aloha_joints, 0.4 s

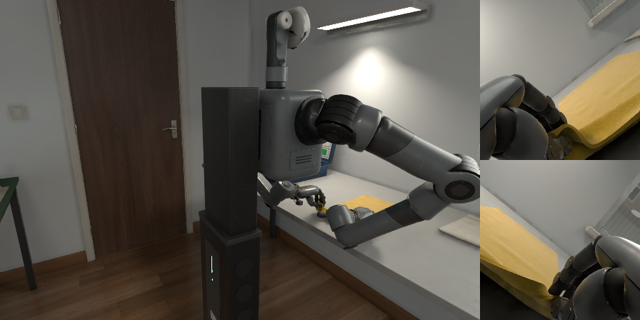R joints 50 52 -122 115 -43 -84 133, 405 -97 44, 53 7 -85, 84 10 53, 0, tips 15 45 120, 25 60 125, 6 62 124, -13 55 121. L joints 11 59 -81 114 -60 -66 118, 408 134 45, 55 -4 -84, -83 4 -55, 0, tips 18 -46 120, 25 -61 125, 6 -61 126, -13 -54 121. Torso joints 731. Base. Camera -462 -699 561, 47 84 -26, 87 -49 0
[0.198, 1.032, -1.420, 1.985, -1.041, -1.149, 2.065, 0.00, 0.018, -0.046, 0.120, 0.025, -0.061, 0.125, 0.006, -0.061, 0.126, -0.013, -0.054, 0.121, 0.870, 0.906, -2.122, 2.004, -0.745, -1.470, 2.316, 0.00, 0.015, 0.045, 0.120, 0.025, 0.060, 0.125, 0.006, 0.062, 0.124, -0.013, 0.055, 0.121, 0.731, 0.000, 0.000, 0.000]

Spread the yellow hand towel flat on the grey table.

[0.168, 1.009, -1.438, 1.930, -1.161, -1.189, 2.141, 0.00, 0.018, -0.052, 0.117, 0.024, -0.050, 0.121, 0.006, -0.054, 0.123, -0.013, -0.057, 0.121, 0.814, 0.867, -2.139, 1.948, -0.835, -1.543, 2.339, 0.00, 0.019, 0.057, 0.116, 0.024, 0.046, 0.120, 0.006, 0.057, 0.122, -0.013, 0.055, 0.121, 0.731, 0.000, 0.000, 0.000]
